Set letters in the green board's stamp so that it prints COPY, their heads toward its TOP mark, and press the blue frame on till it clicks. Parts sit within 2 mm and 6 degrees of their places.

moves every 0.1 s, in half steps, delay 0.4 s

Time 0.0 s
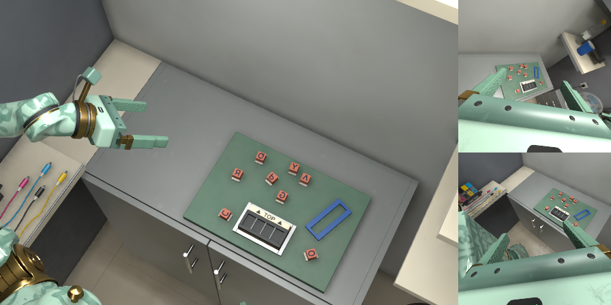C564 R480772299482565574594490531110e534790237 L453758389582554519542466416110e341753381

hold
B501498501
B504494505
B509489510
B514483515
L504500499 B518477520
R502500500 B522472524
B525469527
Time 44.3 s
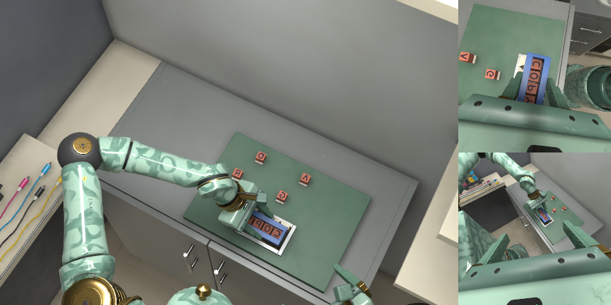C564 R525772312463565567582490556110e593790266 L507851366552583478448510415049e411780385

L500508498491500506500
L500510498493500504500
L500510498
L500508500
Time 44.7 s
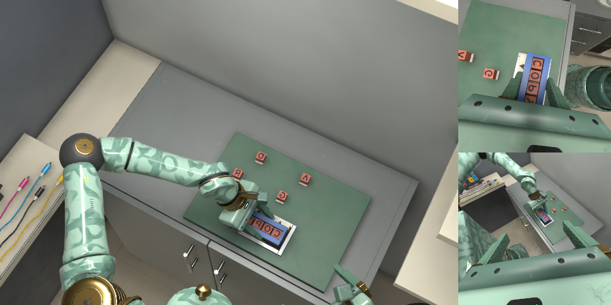C564 R525772312463565567582490556110e593790266 L508852366551583475448506415049e412781385

hold
hold
hold
L498510499
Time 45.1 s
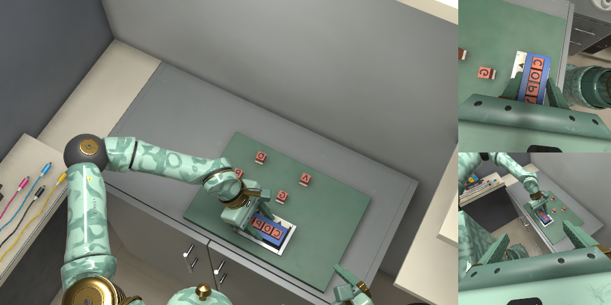C564 R525772312463565567582490556110e593790266 L508854366548583471448500415049e414783386

L498516499
L498522499
L498528500e507506502
L498528500
hold
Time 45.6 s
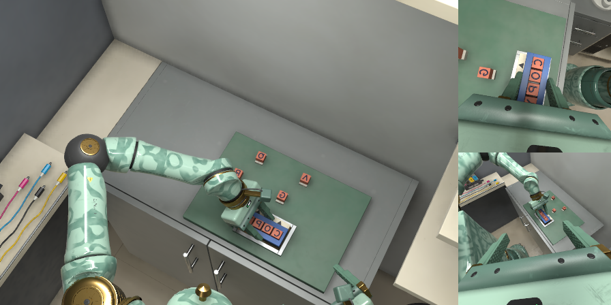C564 R525772312463565567582490556110e593790266 L508854366548583471448500415049e414783386

L498520500
L498512500
L498504500
L498496500
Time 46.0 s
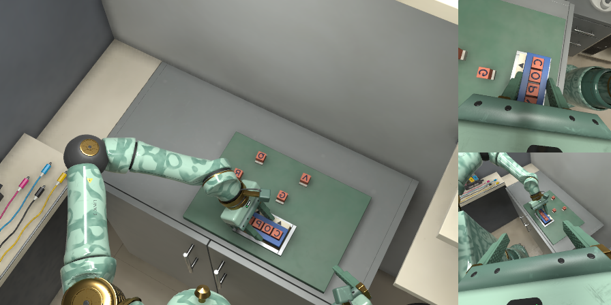C564 R524772311463565567582490556110e593791266 L508855366549582471448500415049e414783386

hold
hold
L498496500
hold
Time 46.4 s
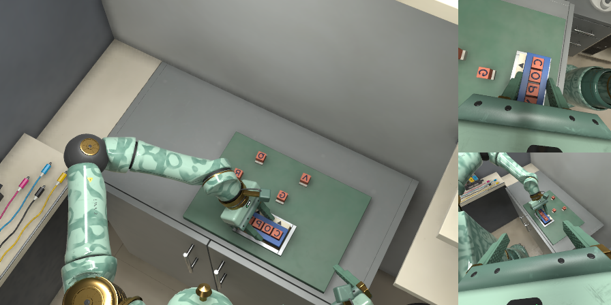C564 R525772312463565567582490556110e593790267 L508855366549582471448500415049e414782386

hold
L498498500
hold
L498500500
L498500500500500502519
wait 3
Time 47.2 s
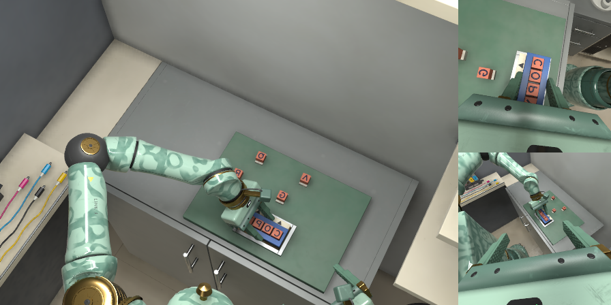C564 R525772312463565567582490556110e593790267 L508854366548583471448500415049e414782386

L500498498
L500488498
L498472499
L495448497
L492432492
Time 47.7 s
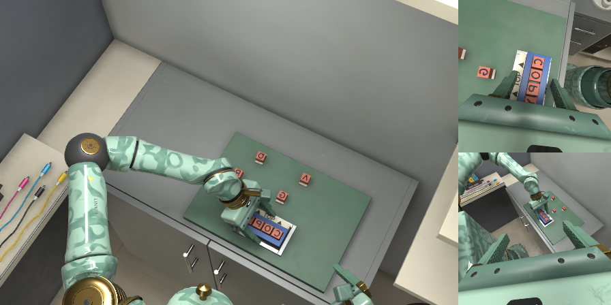C564 R525772312463565566582490556110e593790267 L508854366548583471448500414068e414782386

L479426481
L466430471500500498500
L462446470
L466464473500500500500
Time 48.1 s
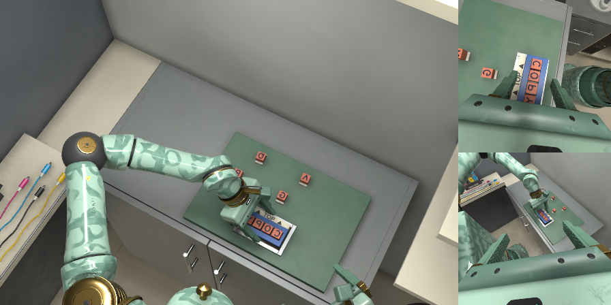C564 R525772312463565566582490556110e593790267 L507849366548583471448500414068e413779385

L481482482
hold
hold
hold
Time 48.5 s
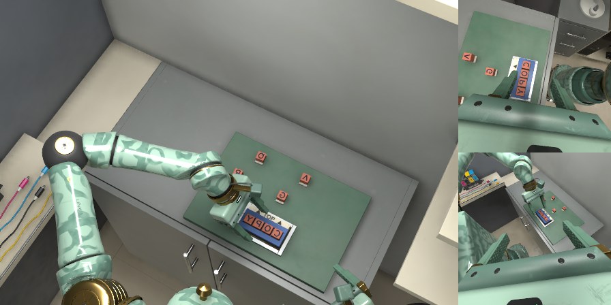C564 R524772312463565566582490556110e593790267 L501835361548583472448501414068e404774383

hold
hold
hold
hold
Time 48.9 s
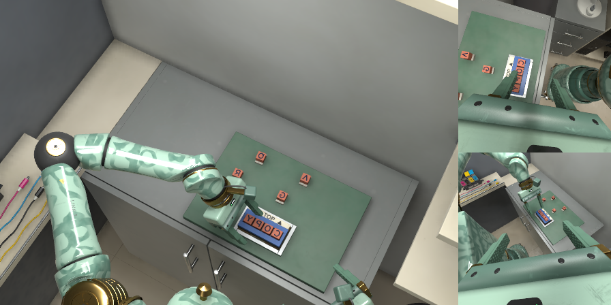C564 R525772312463565566582490556110e593790267 L499833359548583472448501414068e402773382

hold
hold
hold
hold
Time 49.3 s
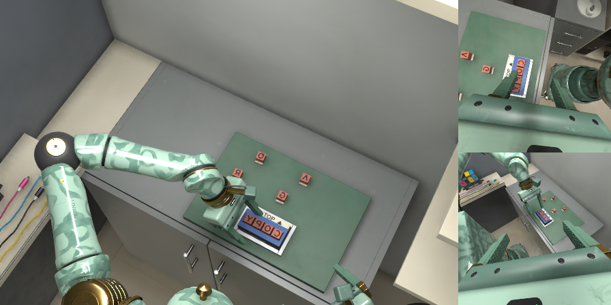C564 R525772312463565566582490556110e593790267 L499833359548583471448500414068e402773382

hold
hold
hold
hold
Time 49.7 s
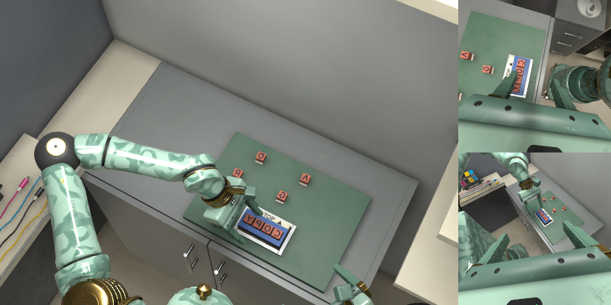C564 R525772312463565566582490556110e593790267 L499833359548583471448500414068e402773382

done
